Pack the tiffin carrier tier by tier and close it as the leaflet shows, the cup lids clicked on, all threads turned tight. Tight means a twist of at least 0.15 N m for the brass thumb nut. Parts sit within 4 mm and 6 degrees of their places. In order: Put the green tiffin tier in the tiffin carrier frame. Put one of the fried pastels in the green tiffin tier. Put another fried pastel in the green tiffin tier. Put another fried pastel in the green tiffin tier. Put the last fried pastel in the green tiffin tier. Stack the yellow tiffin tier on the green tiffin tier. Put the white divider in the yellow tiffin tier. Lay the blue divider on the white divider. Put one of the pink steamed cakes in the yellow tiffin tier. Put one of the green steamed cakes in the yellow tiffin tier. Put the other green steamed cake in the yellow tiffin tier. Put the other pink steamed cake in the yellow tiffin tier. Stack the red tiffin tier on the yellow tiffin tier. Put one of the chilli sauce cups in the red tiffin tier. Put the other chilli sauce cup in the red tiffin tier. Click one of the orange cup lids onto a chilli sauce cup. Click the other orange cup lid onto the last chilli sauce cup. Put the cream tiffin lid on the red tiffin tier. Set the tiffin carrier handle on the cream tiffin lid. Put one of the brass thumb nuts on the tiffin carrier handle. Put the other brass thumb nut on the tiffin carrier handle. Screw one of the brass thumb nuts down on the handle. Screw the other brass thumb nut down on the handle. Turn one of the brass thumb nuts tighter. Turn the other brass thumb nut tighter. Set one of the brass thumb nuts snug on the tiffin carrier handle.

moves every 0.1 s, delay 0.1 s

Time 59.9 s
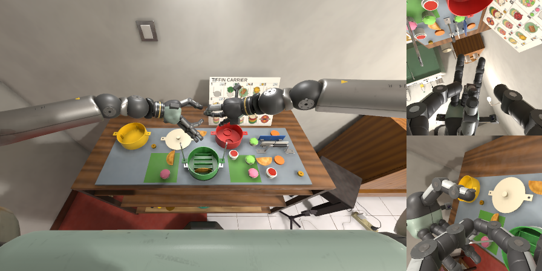C552 R504595352423553535563571531000t500491644i523591638m500506646r477591638e623534290 L494599352590537523494459591039t500534645i523399631m500478647r477397629e371556287 E500552

Ri500500499 Lt500495500m500505500
Ri500501499 Lt500495500m500505500
Ri500500499 Lt500495500m500505500
Lt500495500m500505500
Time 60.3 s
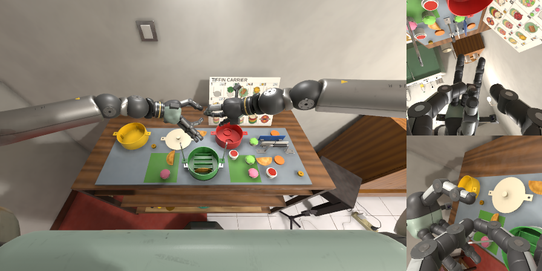C552 R504595352423553535563571531000t500491644i523591638m500506646r477591638e623534290 L494599352590537523494459591028t500529645i523399631m500483647r477397629e371556287 E500552

Lt500495500m500505500
Lt500495500m500505500
Lt500495500m500505500
Ri500500501 Lt500495500m500505500
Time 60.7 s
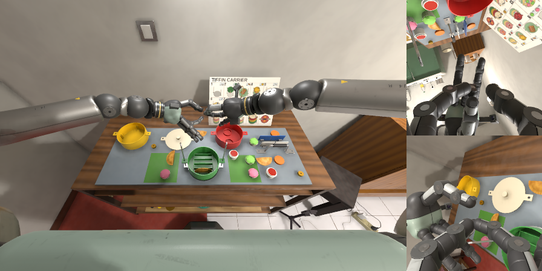C552 R504595352423553535563571531000t500491644i523591638m500506646r477591638e623534290 L494599352590537523494459591017t500523645i523399631m500489647r477397629e371556287 E500552

Lt500495500m500505500
Lt500495500m500505500
Lt500495500
Lt500495500
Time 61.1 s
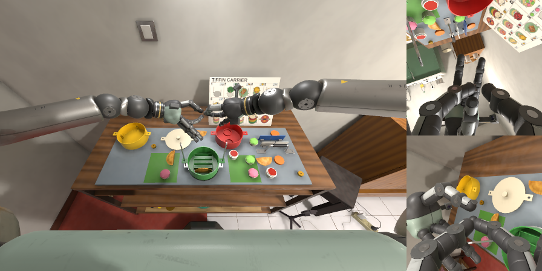C552 R504595352423553535563571531000t500491644i523591638m500506646r477591638e623534290 L494599352590537523494459591006t500518645i523399631m500494647r477397629e371556287 E500552

Rr500503498 Lt500496500i500498498m500493500
R503500498498501500500t500494501i500503498m500505501 L500502501502501503500t500501500m500489500
R508500498494503500500t500478502i500508494m500522502r500510492 L500507504505503506500t500505500m500487500
R515501497489506499500t500467501i500510492m500534501r500508494 L501515509509506512500t500509500m500487500
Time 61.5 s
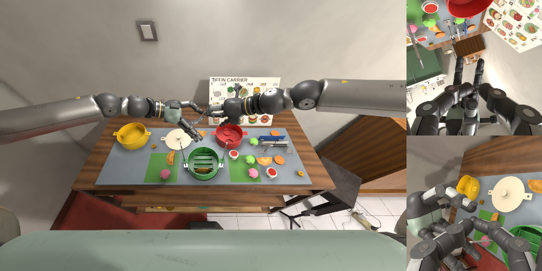C552 R505596352423554535563572529002t500489645i523592638m500508646r477593637e623534289 L494599353589539523496457590009t500515645i523399631m500489647r477397629e371555287 E500552

R522502496483509498500t500470500i500509492m500532500r500507494 L501522514512508518500t500511500m500488500
R530503495478513498500i500506495m500520499r500504496 L501529519516510523500t500512500m500488500
R535504495474515498500r500503497 L501533521518513526500t500513500m500488500
R537505494472517497500 L501535522518515529500t500513500m500488500
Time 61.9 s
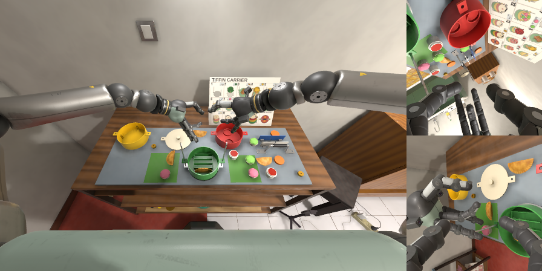C552 R515597350430564530567574498065t500459646i523602629m500541647r477601631e626532285 L494611360578559521522442579034t500526645i523399631m500474647r477397629e378551295 E500552

R537505494473518496500e502490493 L501535522517516529500t500513500m500488500e546477532
R536504494474519495500 L501535522515518528500t500513500m500488500e550479530
R537504494474519494500 L501535523514519528500t500513500m500488500e558483529
R536505494475520494500 L501536522512520528500t500513500m500488500
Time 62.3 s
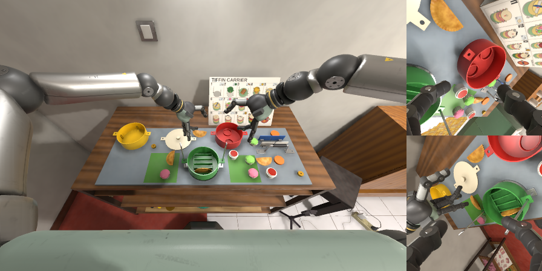C552 R532600348440578519563560451069t500456645i523603629m500543647r477602629e628529280 L494627370554582520564445553063t500541645i523399631m500460647r477397629e396542309 E500552

R536504495476521493500 L501536522510521528500t500513500m500488500
R536505495477522492500 L501537522507522528500t500512500m500489500
R535504495478522491500 L502536523506523528500
R531504495481520491500 L502532520505521525500e573522506
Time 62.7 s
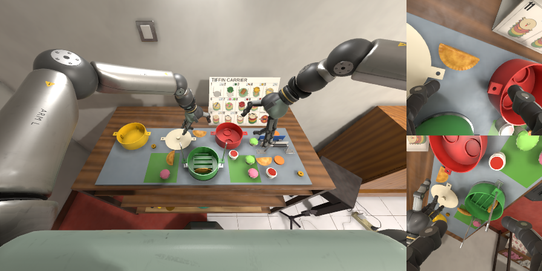C552 R548602345453588507545531416070t500456645i523603629m500543647r477602629e627527279 L494644381523595519594473520090t500555646i523399631m500447647r477397629e425539318 E500552

R526503495484517492500e492491507 L501528516504518522500t500502499e563532501
R517502496489511495500 L500521510502512516500e547531498
R508500498494506497500 L500512505501507510500e533522496
R503501497497503498500e496498505 L498506501501504505500e517513497
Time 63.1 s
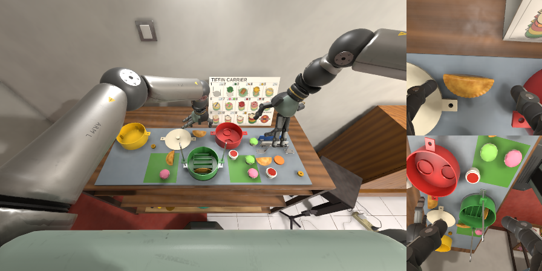C552 R558603344461592497527508404070t500456645i523603629m500543647r477602629e625524281 L493655388499598521600501496095t500557645i523399631m500444647r477397629e450548319 E500552

L499500499
hold
R499500499
hold
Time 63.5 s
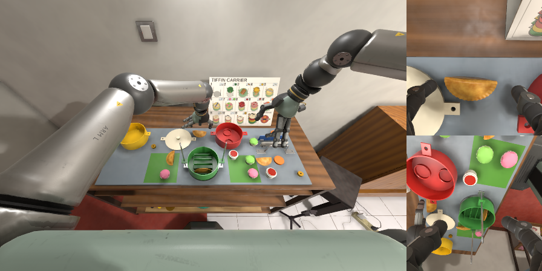C552 R559604344462593496525507403070t500456645i523603629m500543647r477602629e625524281 L494656388497598521600504494095t500558645i523399631m500444647r477397629e454551319 E500552

L499499499
hold
R498499499
L498499498
hold
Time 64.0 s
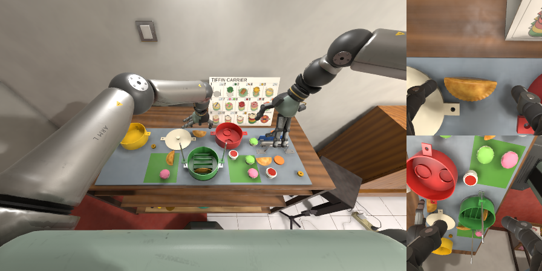C552 R559604344462593497525507403070t500456645i523603629m500543647r477602629e624524281 L494656388497598521600504494095t500558645i523399631m500444647r477397629e454551319 E500552

hold
hold
L498499498
L497501497
L497503497
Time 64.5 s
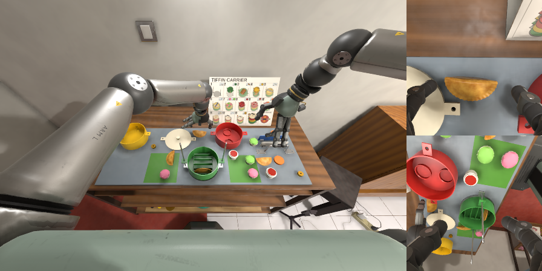C552 R559604344462593497525507403070t500456645i523603629m500543647r477602629e624524282 L493656388497598521600504494095t500558645i523399631m500444647r477397629e453551319 E500552

L497505496
L497505497
L497504497e500510501
L498504498
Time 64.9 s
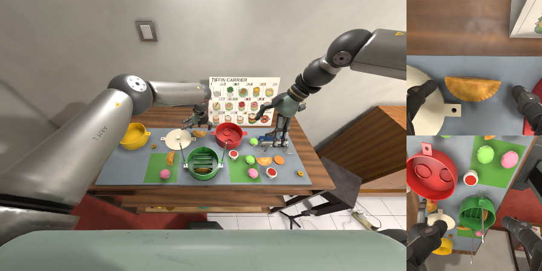C552 R559604344462593497525507403070t500456645i523603629m500543647r477602629e625524282 L493659387497598522600504494095t500558645i523399631m500444647r477397629e453552319 E500552

L498505498
L498505498
L498505497
L499504497
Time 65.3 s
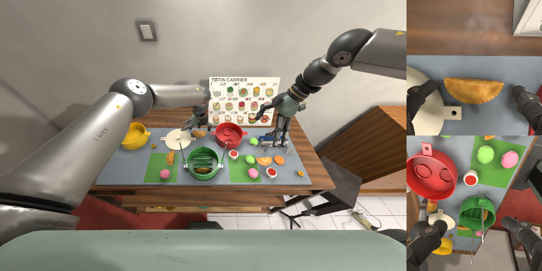C552 R559604344462593497525507403070t500456645i523603629m500543647r477602629e624524281 L492661387497598521600504494095t500558645i523399631m500444647r477397629e452555319 E500552

L499504498
L499505498500499499500
L498505498
L498504499500500500500
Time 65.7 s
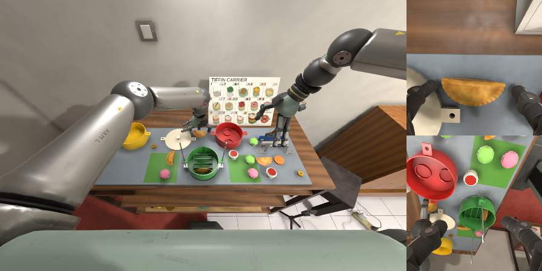C552 R559604344462593497525507403070t500456645i523603629m500543647r477602629e624524282 L492664386498598521600504495095t500558645i523399631m500444647r477397629e452556319 E500552

L499504499
L500505498
L499505498
L498505498e502511498
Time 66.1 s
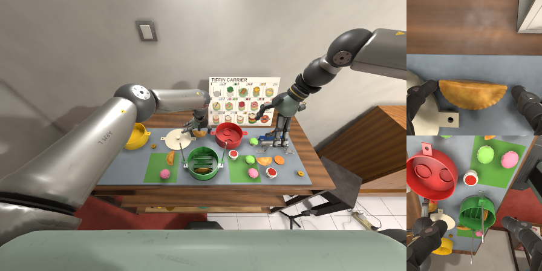C552 R559604344462593497525507403070t500456645i523603629m500543647r477602629e624524282 L492666386497598521600504494095t500558645i523399631m500444647r477397629e453558319 E500552

L498503498
L498501499
L499499499
hold
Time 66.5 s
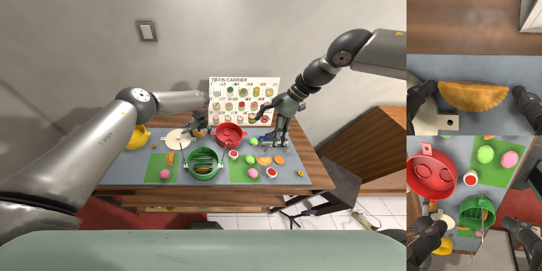C552 R559604344462593497525507403070t500456645i523603629m500543647r477602629e625524282 L492667387498598521600503494096t500558644i523399631m500444647r477397629e453561319 E500552

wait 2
Lt500499501
hold
Lt500494500i500498498m500502499
Lm500504499
Lt500495500m500504500
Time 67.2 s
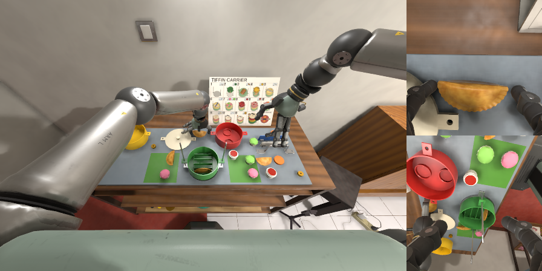C552 R559604344462593497525507403070t500456645i523603629m500543647r477602629e624524282 L492667387498598521600504494093t500556645i523399631m500446647r477397629e453560319 E500552

L498499498m500505500
Lt500498500m500506500
Lt500497500
Lt500496500m500505500
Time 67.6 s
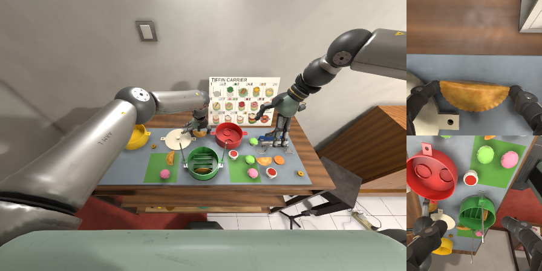C552 R559604344462593497525507403070t500456645i523603629m500543647r477602629e624524282 L492667387498598521600504494085t500554645i523400631m500451646r477397629e452560319 E500552

Lt500498500i500498498r500501501
Lt500497500i500501501m500507500r500503503
Lt500496500i500503502m500508500r500505505
Lt500495500i500504503r500506505
Lr500505504
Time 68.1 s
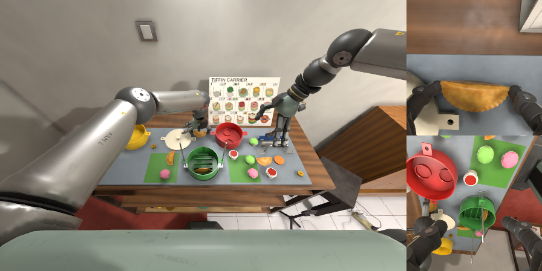C552 R559604344462593497525507403070t500456645i523603629m500543647r477602629e624524282 L492667386497598521600504494082t500553645i523402633m500453646r477401632e453560319 E500552

Li500506504m500507500
Li500506504
hold
R497498499501499500500t500503500m500497500 L499496499i500504503r500498499
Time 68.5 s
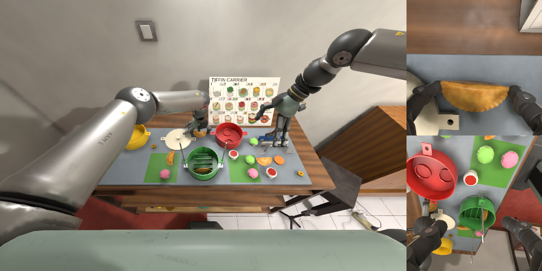C552 R559604344462593497525507403070t500456645i523603629m500543647r477602629e624524282 L492667386497598521600504494082t500552645i523408637m500453646r477407637e453560319 E500552

R494497499504496501500t500506500m500493500 L499490499
R488494499508491503500t500510500m500490500 L498480496500497498500
R481492498513486506500t500512500m500489500 L498471491500491493500
R474490498518481507500t500512500m500488500 L497464484500484488500
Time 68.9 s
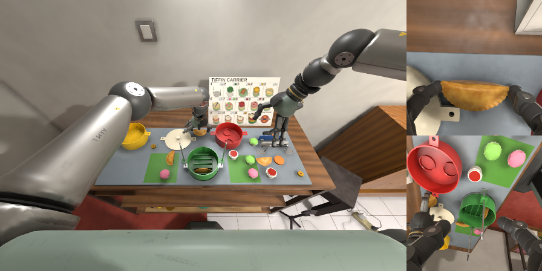C552 R555603344460591500534516407056t500462645i523603629m500536647r477602629e625524280 L492661385499598521600501498081t500552645i523411640m500453646r477406636e450557319 E500552

R469488498522477508500t500512500m500488500 L498459478500478482500t500495501r500501501
R467486499524476508500t500506499m500496499 L498456476499474479500
R467487500525476508500t500506498i500498502m500493498r500497502 L498455475498472477500
R467487500526477507500t500502500i500499500m500498500r500501500e504506496 L499455474496472477500r500500499
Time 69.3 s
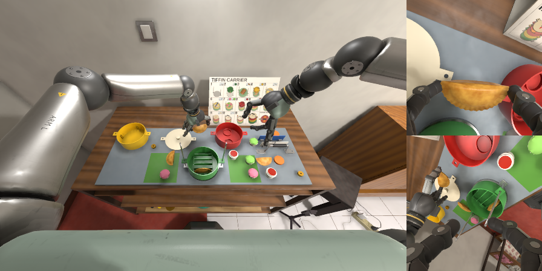C552 R543598345447584514559548435034t500473645i523603629m500525647r477602629e629527277 L492643377518595524592475531081t500552645i523411640m500453646r477406637e426548319 E500552

R468487500527478506500t500504500m500496500e503505497 L500456475494474477500
R468487500529479505500t500503500i500499500m500497500r500500501e502506499 L500456475493474477500
R467488499529480504500t500501500i500503497m500499500r500501500 L499457474492475476500
R467487499530481503500i500504496 L499456474490475475500e457504477
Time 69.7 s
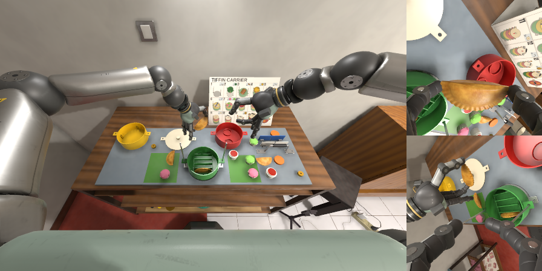C552 R528592345434571526569571482027t500476645i523598633m500521646r477603629e631530275 L493624366539588529559452566081t500552645i523411640m500453646r477410639e402547312 E500552

R468488499529483503500t500504499i500503497m500495499r500499501 L498457475488476476500e462504477
R470492501525486502500t500501500i500504496m500500501r500500499 L499459477488479477500e469505478
R473500504517490501500t500502500m500498500r500499501 L500464479489482479500e473504479
R477505505510494501500t500500501m500502501r500499500 L500472484491486484500
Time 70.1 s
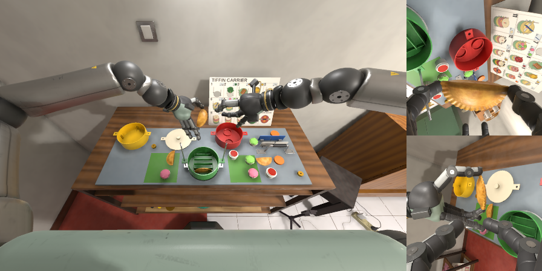C552 R515588347425557534566571527024t500478644i523597634m500519646r477602630e631532278 L493605357558575532515452586081t500552645i523411640m500453646r477410639e386549302 E500552

R484507505m500501500r500503497 L500481489494491489500
R491506504 L501490493496495494500
R496502501r500504496
Rr500504496
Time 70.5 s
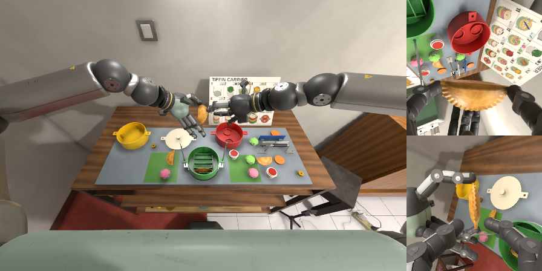C552 R509590349424554534564569533025t500478645i523597634m500520647r477600631e627533284 L493598352564569534497459591081t500552645i523411640m500453646r477410639e380549297 E500552

L500499499
hold
hold
R496503501
R493506502
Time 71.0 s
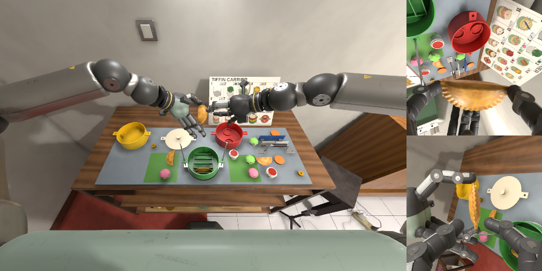C552 R508590349423554535564569533025t500478645i523597634m500520647r477600632e626533284 L493598353564569534497459591081t500552645i523411640m500453646r477410639e379549297 E500552

R490507503e490497513
R489507504
R489507504
R491506503
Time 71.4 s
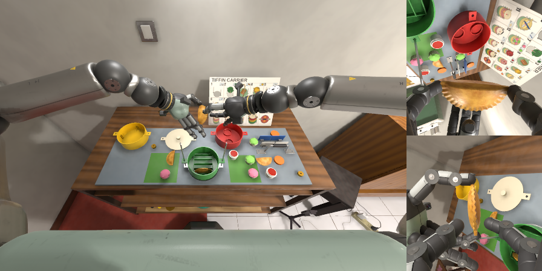C552 R505594350423554534564569533025t500478645i523597634m500520647r477600632e623533289 L493598353564569534497459591081t500552645i523411640m500453646r477410639e379549297 E500552

R495502501
hold
hold
hold
hold
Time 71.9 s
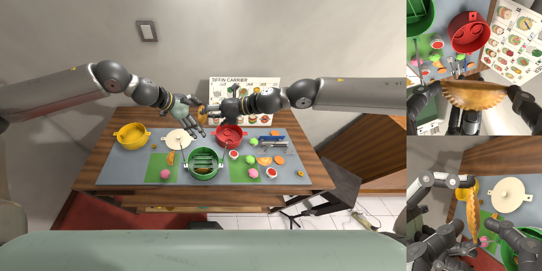C552 R502596352423554535564569533025t500478645i523597634m500520647r477600632e621533291 L493598352564569533497459591081t500552645i523411640m500453646r477410639e379549297 E500552

R501500498
hold
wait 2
Rt500505500m500497500r500503498
Rt500506500m500495500
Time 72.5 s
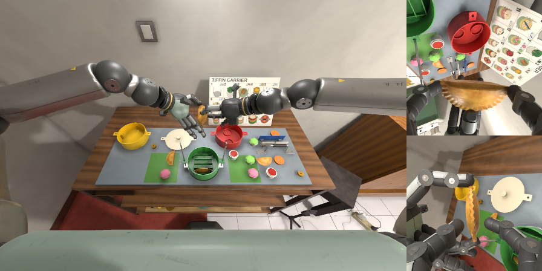C552 R502596351424554535564569533025t500478645i523597634m500520647r477600631e621533291 L493598352564569534497459591081t500552645i523411640m500453646r477410639e379549297 E500552

R500499499t500506500
Rt500506500m500495500
Rt500506500m500495500
Rt500506500m500495500
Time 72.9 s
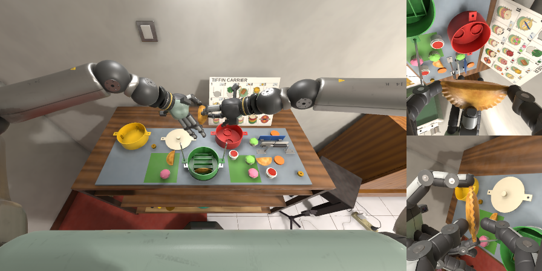C552 R503596351424554535564569533013t500485645i523597634m500515647r477602629e621533291 L493598352564569533497459591081t500552645i523411640m500453646r477410639e379549297 E500552

Rt500506500m500495500
Rt500506500m500495500 Lt500495500m500506500
Rt500506500m500495500 Lt500496500m500505500
Rm500495500 Lt500500499i500486489m500502500r500487490
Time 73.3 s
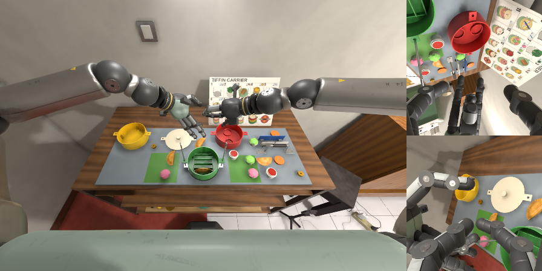C552 R503596351424554535564569533000t500491645i523597634m500509647r477602629e621533291 L493598352564569533497459591069t500547645i523411640m500460646r477410639e379549297 E500552

Rt500503499m500496499 Lt500497499m500504500
Rt500505498i500503498m500493497r500495504 Lt500497499m500505500
Ri500501499r500494505 Lt500495500
Ri500499500r500494505 Lt500495500m500505500
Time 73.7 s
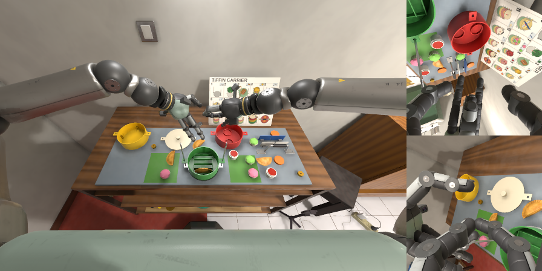C552 R503596351424554535564569533000t500493645i523598633m500507647r477600631e621533291 L493598352564569533497459591062t500544645i523398630m500465646r477400631e379549297 E500552

Ri500498501r500494504 Lt500495500m500505500
Ri500495503r500494504 Lt500495500m500505500
Rt500504498i500495504 Lt500495500m500505500
Ri500496503m500495498 Lt500495500m500505500
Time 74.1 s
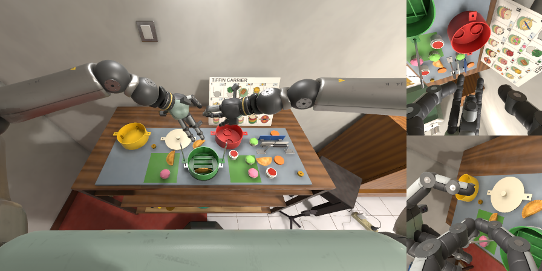C552 R503596351424554535564569533000t500493645i523595635m500507647r477593636e621533291 L493598352564569533497459591051t500539645i523398629m500470646r477399630e379549297 E500552

Ri500497502r500499501 Lt500495500m500505500
Rt500503498r500499501 Lt500495500m500505500
Ri500499501 Lt500495500m500505500
Lt500495500m500505500
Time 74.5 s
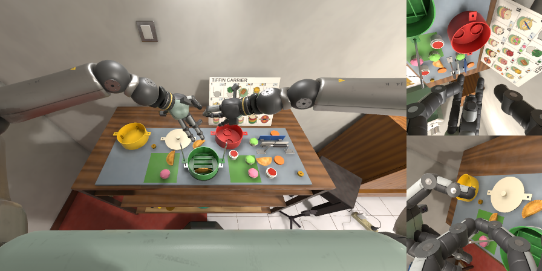C552 R503596351424554535564569533000t500493645i523591638m500507647r477592638e621533291 L493598352564569533497459591040t500534645i523398629m500476646r477399630e379549297 E500552

Lt500495500m500505500
Lt500495500m500505500
Lt500495500m500505500
Rm500496498 Lt500495500m500505500
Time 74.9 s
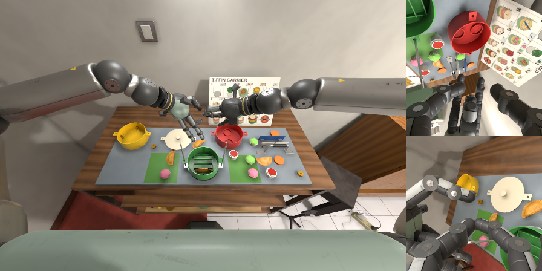C552 R503596351424554535564569533000t500493645i523591638m500507647r477591638e621533291 L493598352564569533497459591029t500529645i523398629m500482646r477399630e379549297 E500552

Lt500495500m500505500
Rt500502498 Lt500495500m500505500
Lt500495500m500505500
Lt500496500m500505500
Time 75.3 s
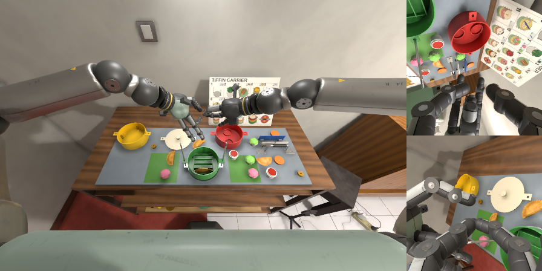C552 R503596351424554535564569533000t500493645i523591638m500507647r477591638e621533291 L493598352564569533497459591018t500523645i523398629m500487647r477399630e379549297 E500552

Lt500496500m500505500
Rt500503499 Lt500496500m500505500
Lt500496500m500505500
Lt500496500
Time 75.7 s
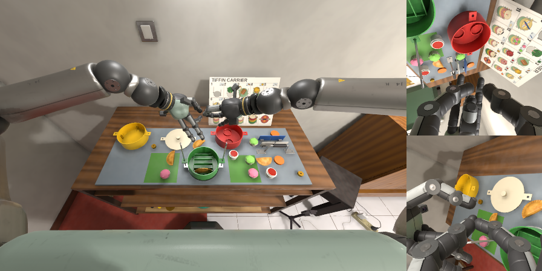C552 R503596351424554535564569533000t500493644i523591638m500507646r477591638e621533291 L493598352564569533497459591008t500519645i523398629m500493647r477399630e379549297 E500552

Lt500496500
Lt500496500
Lt500499501i500501501m500498501r500500499
Lt500510504i500507506m500483505r500504503
Lt500536507i500517512m500463506r500513510
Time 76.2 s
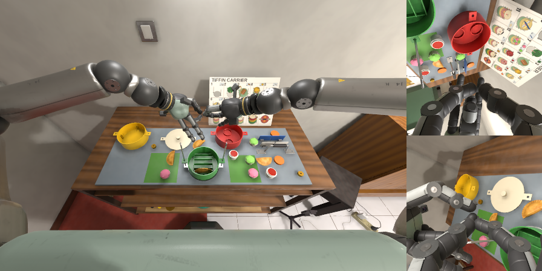C552 R503596351424554535564569533000t500493644i523591638m500507646r477591638e621533291 L493598352564569533497459591003t500515645i523398629m500494647r477400632e379549297 E500552

Lt500550503i500521514m500448502r500520512
Lt500549497i500519511m500452498r500516509
Rt500502499 Li500515507m500469496
Lt500519494i500509504m500479494r500502500
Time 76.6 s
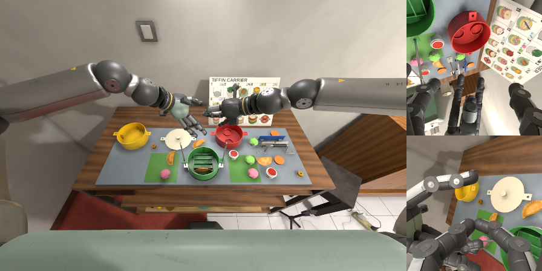C552 R503596351424554535564569533000t500493644i523591638m500507646r477591638e621533291 L493598352564569533497459591103t500562650i523419644m500441651r477423647e379549297 E500552

Lt500510496r500500499
Lt500507497r500500499
R502499499499501500500t500500499i500501499m500500499 Lt500500499i500504501m500500499r500502498
R505500498496502500500t500485502i500505496m500514502r500505497 Lt500495499i500507500m500506500r500504497
